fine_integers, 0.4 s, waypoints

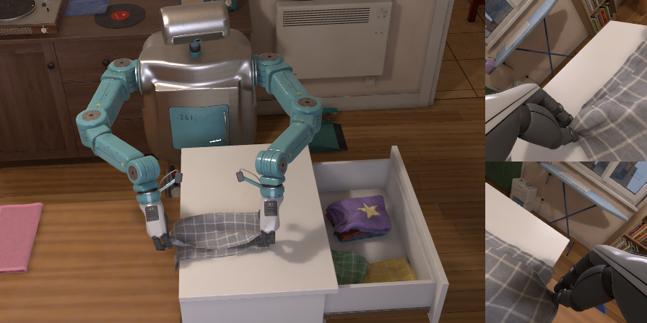R 698 -88 241, -9 18 -98, 100 -1 -9, 0, tips 15 39 125, 21 50 126, 4 48 126. L 692 188 243, -18 0 -98, -98 1 18, 0, tips 15 -40 125, 22 -51 126, 4 -47 126. Base. Camera 1961 87 1600, -76 2 -65, 5 100 -2
69764,-8785,24120,-21018,-20724,-933,0,1517,3902,12494,2146,5049,12571,353,4759,12584,69171,18781,24309,21151,-21337,-1967,0,1480,-3971,12494,2214,-5079,12568,444,-4748,12585,0,0,0

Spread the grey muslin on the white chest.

69655,-8726,27004,-21246,-21061,-1605,0,1598,4786,12255,2055,4381,12377,400,4449,12425,68744,18812,26890,21378,-21573,-1522,0,1528,-4945,12171,2095,-4401,12307,467,-4470,12456,0,15,1
